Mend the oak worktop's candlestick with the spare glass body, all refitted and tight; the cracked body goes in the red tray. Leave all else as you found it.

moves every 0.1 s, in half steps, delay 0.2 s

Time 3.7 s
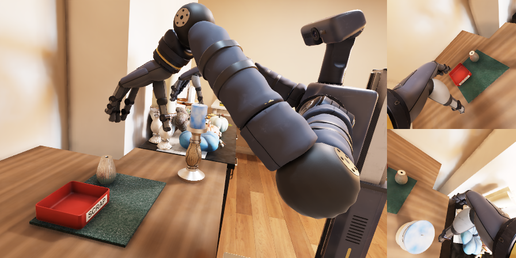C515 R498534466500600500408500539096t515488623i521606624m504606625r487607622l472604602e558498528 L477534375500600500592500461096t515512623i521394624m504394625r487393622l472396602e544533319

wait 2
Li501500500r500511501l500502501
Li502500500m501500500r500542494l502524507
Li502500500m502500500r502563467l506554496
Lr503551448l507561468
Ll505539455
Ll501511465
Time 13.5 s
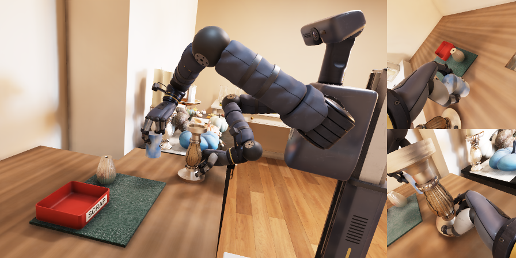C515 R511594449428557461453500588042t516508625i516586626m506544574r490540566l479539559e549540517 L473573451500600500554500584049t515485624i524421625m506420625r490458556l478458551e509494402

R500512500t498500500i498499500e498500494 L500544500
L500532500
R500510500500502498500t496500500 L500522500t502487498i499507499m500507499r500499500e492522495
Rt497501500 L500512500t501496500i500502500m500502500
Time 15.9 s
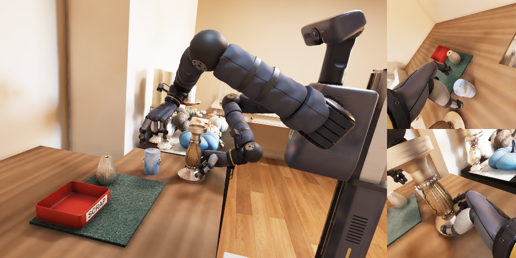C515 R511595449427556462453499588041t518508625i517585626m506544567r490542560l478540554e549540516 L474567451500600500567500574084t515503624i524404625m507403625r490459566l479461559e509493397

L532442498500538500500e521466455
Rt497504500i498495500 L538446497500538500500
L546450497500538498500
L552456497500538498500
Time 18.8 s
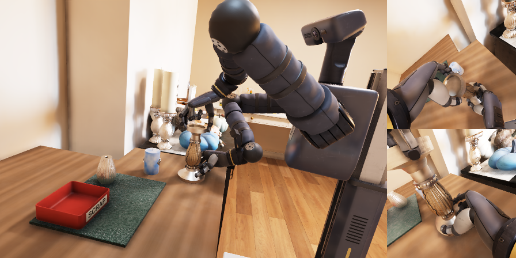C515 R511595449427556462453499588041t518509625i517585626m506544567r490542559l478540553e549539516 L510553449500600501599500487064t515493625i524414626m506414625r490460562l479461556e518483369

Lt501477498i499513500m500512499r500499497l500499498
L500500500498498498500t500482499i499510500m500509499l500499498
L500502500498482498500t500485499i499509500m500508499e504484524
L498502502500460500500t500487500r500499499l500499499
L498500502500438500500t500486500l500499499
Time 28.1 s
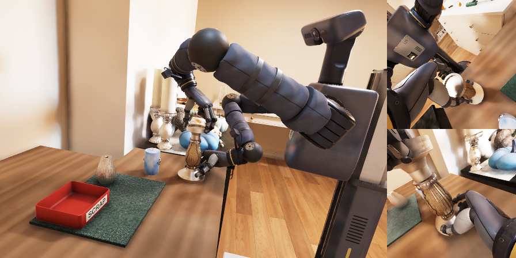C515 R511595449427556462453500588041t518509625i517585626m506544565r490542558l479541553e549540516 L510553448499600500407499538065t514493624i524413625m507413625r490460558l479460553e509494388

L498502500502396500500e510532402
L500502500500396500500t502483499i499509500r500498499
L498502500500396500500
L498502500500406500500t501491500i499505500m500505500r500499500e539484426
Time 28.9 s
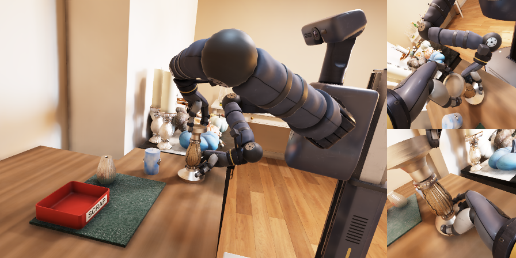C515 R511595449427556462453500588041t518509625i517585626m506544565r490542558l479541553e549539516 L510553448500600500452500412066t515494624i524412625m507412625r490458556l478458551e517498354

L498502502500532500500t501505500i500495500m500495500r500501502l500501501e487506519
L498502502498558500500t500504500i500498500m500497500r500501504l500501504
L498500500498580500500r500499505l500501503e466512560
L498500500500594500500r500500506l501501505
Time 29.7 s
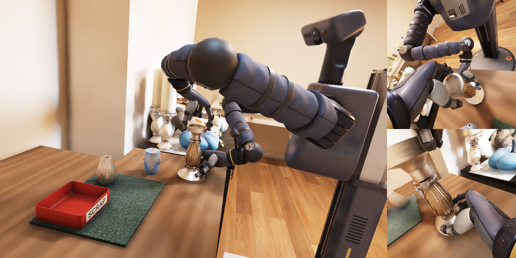C515 R511595449427556462453500588041t518509625i517585626m506544565r490542558l479541553e549539516 L510553448500600500409500460078t515500624i524408625m507407625r490459563l478460557e509501368

L498500500498600500500
L498500502498600500500e497494572
L498502502500600500500l501501501e508472563
L498500500500590502500t500494500i499505500m499505500e515460549
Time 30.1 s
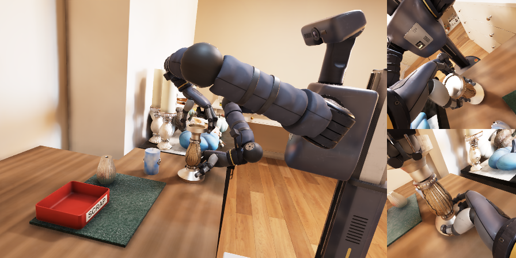C515 R511595449427556462453500588041t518509625i517585626m506544565r490542558l479541553e549540516 L509553448500600500405500533077t515499624i524408625m507407625r490460566l478460559e506502385

L500500500500574502500e516460535
L500500500498550500500t500494500i500505500m500505500e515468523
L498500500498524500500t500499500i501500500m500501500
L498502500500506500500t500488500i500505500m500505500r500500499l500500499
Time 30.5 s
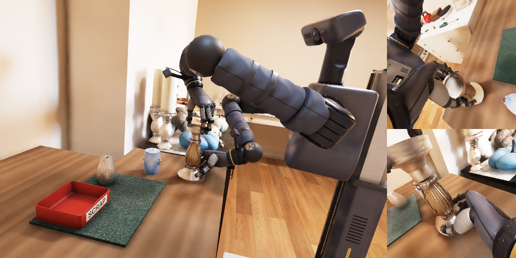C515 R511595449427556462453500588041t518509625i517585626m506544565r490542558l479541553e549540516 L510553449500600500445499584070t515495624i524411625m506410625r490460566l479461560e508496396

Lt501475498i499512500m500511499r500500497l500500498
Lt502465495i498517499m500516497l501500497
Lt502469496i499515500m500514498r500500497
L498502500500496500500t502472496i499514499m500513498r500500497l501499497
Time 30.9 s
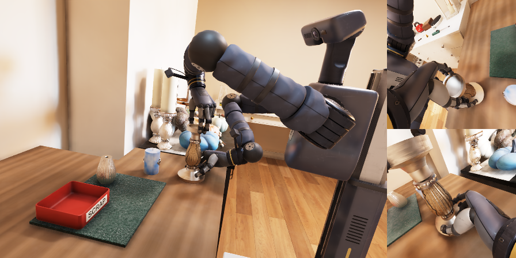C515 R511595449427556462453500588041t518509625i517585626m506544565r490542558l479541553e549540516 L509553449500600500455500589066t515493624i524413625m506412625r490460565l479461559e509494397

L498502500500478500500t502476497i499512499m500511498r500500497
L498502500500454500500t502479498i498511500m500510499r500500497l500500498e499500486
L498502500500426500500t502481499i498509500m500509499r500500497l500500498
L498502500502404500500t501484499i499508500m500507499l500500498e499500456
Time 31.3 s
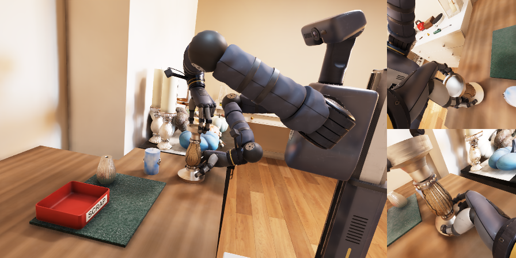C515 R511595449427556462453500588041t518509625i518585626m506544565r490542558l479541553e549540516 L509553449500600500449500586064t515492624i524413625m506413625r490460561l479460555e509494397

L498502500502394500500t501486499r500499498l500499498
L498502500500394500500t501485499
L498502500500394498500r499499498l500499499e500526412
L498500500502394500500
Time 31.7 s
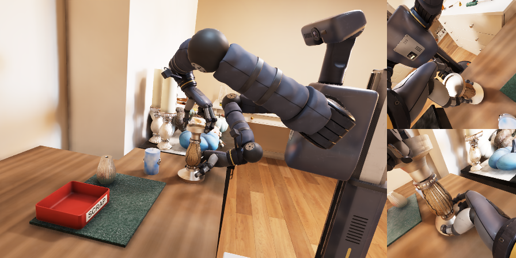C515 R511595449427556462453500588041t518509625i518585626m506544565r490542558l479541553e549540516 L509553448499600500407499537065t515493624i524413625m506412625r491460558l479460553e508494388

L498502500502392500500e515524401
L500502500500392500500i498509500r500498499l500499499
Ri498493500m500500501 L498500500500394500500
L498500502500396500500t500488500i499507500m500506500r500499500
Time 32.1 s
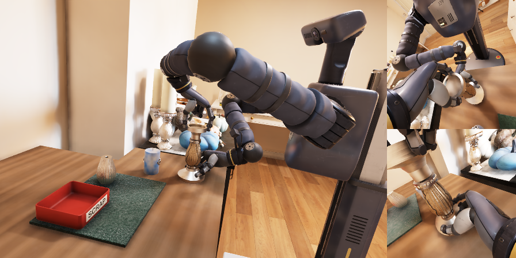C515 R511595449427556462453500588041t518509625i518585626m506544565r490542558l479541553e549539516 L510553448500600500408500460065t516493624i524413625m506412625r490459557l479459552e510499369

L498502502500412500500t500495500i500503500m500502500r500501500
Rl500499501 L498500502502432500500t500501500i500499500m500499500l500501501e533478462
Rt497506499 L498502502500460500500t500502500i500498500m500498500r500501500
Rm500500501r499500501 L498502502500488500500t500503500i500497500m500497500
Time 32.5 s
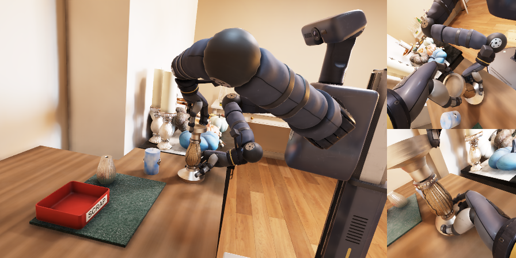C515 R511595449427556462453499588041t518509625i517585626m506544566r490542558l479541553e549539516 L510553448500600500460500409066t515493624i524412625m506412625r490458556l478458551e517497352

L498502502500518500500t500503500i500496500m500496500
Rt497506500 L500500500500544500500t500505500r500501504l501501503
L498502500500568500500t500503500e469520540
Rt497505500i498495499m500500499r500500499 L498502500500588500500r500501507
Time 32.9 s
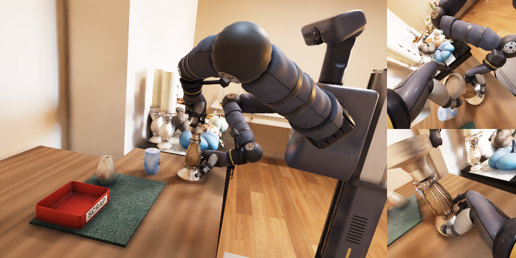C515 R511595449427556462453499588041t518509624i517585626m506544567r490542559l478540554e549539516 L510553449500600500471500404073t515497624i524409625m506409625r490459556l478459552e519496350

Rt497504500i498496500 L498500502500596500500l500501505e459516573
Rt497503500m500499500r501500500 L498500502500598500500r500500504
Rt497502500i498497500m500500501r500500501l501500501 L500500502500598500500e470506584
Ri498498500m500500502r500499502 L500502500498598500500i499500500r500500502l501500502
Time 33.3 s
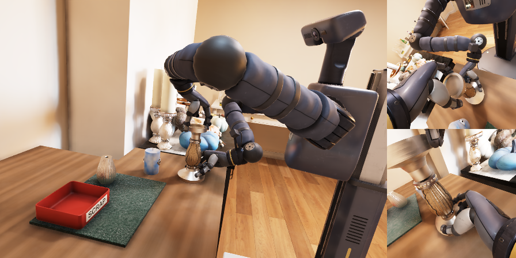C515 R511595449427556462453499588041t518509624i517585625m506544566r490542559l478540554e549540516 L510553448500600500422500438077t515500624i524407625m506407625r490460563l479461555e512501362

Rt497505500i498495500m500500502 L498502500498596500500e482502583
Rm500500501 L496502500500596500500
Rm500500499r500500499 L498500500500598500500e493498572
Rr500501499l500500499 L500500500500598502500e500490566
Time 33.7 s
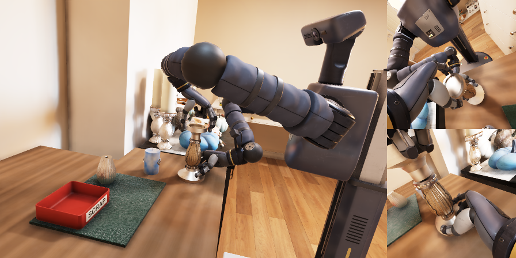C515 R511595449427556462453499588042t518508624i517585626m506544568r490541560l479540555e549540516 L510553448500600500400500505077t515500624i524407625m506407625r490460566l479461559e506502379

L500500502500596502500e512462559
Rm500500499r500501499 L498500502498594500500t500496500i500503500m500504500e519452549
L498500500498580500500t500494500i500505500m500505500e516464533
L498502500500562500500m500505500e511478519
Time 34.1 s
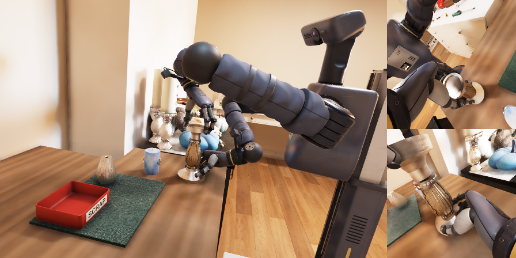C515 R511595449427556462453499588041t518508625i517585626m506544567r490542560l479540554e549540516 L510553449500600501429499570077t515500624i523407625m506407625r490460566l479461560e506499393

L498500500500536500500t500495500i500505500m500505500
Lt500490500i500504500m500505500r500499499l500500499
Rt497506500i499494500r500500499 Lt500477499i500510500m500510499r500500497l500500498
Rm500500499l500501499 Lt501466495i499515499m500515497l500500497
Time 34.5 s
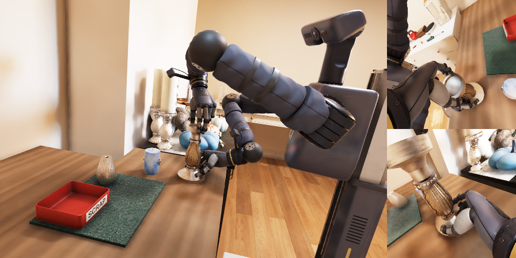C515 R511595449427556462453499588041t518509625i517585626m506544566r490542559l479540554e549539516 L509553448500600500468500595068t516495624i523412625m506412625r490460566l479461560e509493398

L498502500500498500500t500471497i499514500m500514498r500500497
Ri498494500 L498502500500480500500i499514499m500515498r500500497l501499497
L500502498500456500500t500476497i499513499m500513498r500500497e499500490
L500502498500432500500t501478498i499511500m500512499r500500497l501499498
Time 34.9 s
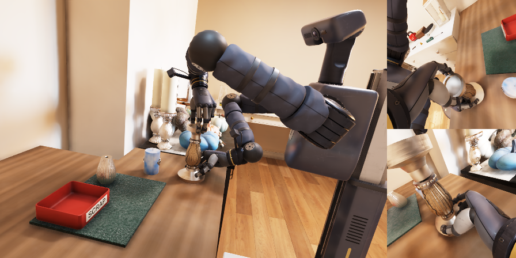C515 R511595449427556462453499588041t518509625i517585626m506544566r490542558l478541553e549539516 L509553449500600500468500595064t516492625i524413625m506413625r490460563l479461557e509493398

L500502500500412500500t501480498i498509500m500510499r500500497l500500498e498502470
L498502500502404500500t501481499l500500498
L498502500502402500500t501482499i498509500m500510499r500499498l500500498e500502446
L500502500500402500500t501483499i499509500l500499498
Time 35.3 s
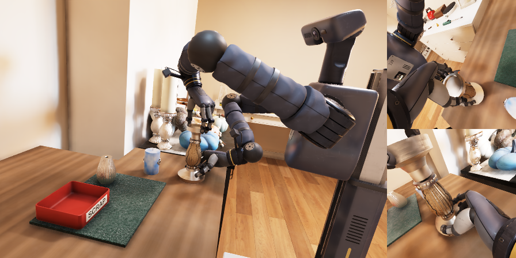C515 R511595449427556462453499588041t518509625i517585626m506544566r490542558l478541553e549539516 L509553448500600500429500570065t515493625i524413625m506413625r490460560l479460554e508494394

Ri498493500 L500502500500402500500t501480498i499510500r499499498e501518422
L498502502502402500500t502479498m500511499r499499499e500534412
L498502500502402500500t501478498l500499499
L498502500500402500500t501479498r500498499e518518409
